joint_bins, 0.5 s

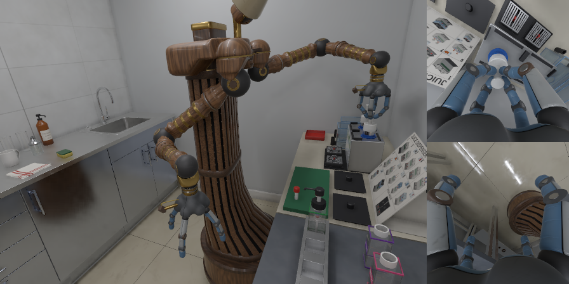R joints -6 -58 70 129 53 -97 -132, 3 -617 56, 0 0 -100, 0 100 0, 195, tips 0 -110 179, 109 0 179, 0 109 179, -109 0 179. L joints 41 104 -99 101 -78 78 -142, 693 177 309, 0 -1 -100, -95 33 -1, 16, tips 0 17 177, 17 0 178, -1 -18 177, -18 1 178. Torso joints 368. Base. Camera 383 -1243 695, -37 86 -36, 93 36 -9

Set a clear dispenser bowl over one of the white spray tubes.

128 128 128 128 128 128 128 255 128 128 128 128 128 128 128 128 128 128 128 128 129 132 132 127 132 132 127 40 128 133 129 133 128 129 128 123 129 123 127 129 128 128 128 128
